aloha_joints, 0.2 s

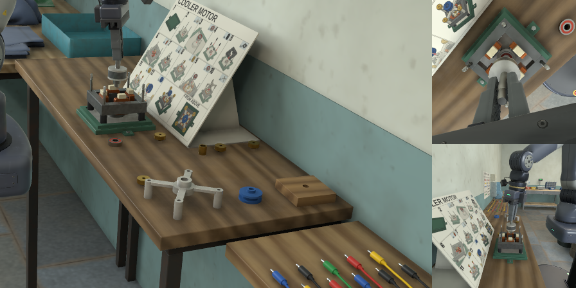R joints -36 31 89 -7 58 69, 439 245 989, 10 -6 -99, -49 -87 0, 12. Torso joints 518. Camera -128 -1303 1442, 45 81 -37, 89 -44 10
[-0.625, 0.536, 1.546, -0.127, 1.013, 1.205, 0.11, 0.518]

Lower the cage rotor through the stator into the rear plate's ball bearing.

[-0.626, 0.551, 1.556, -0.130, 0.987, 1.211, 0.00, 0.518]
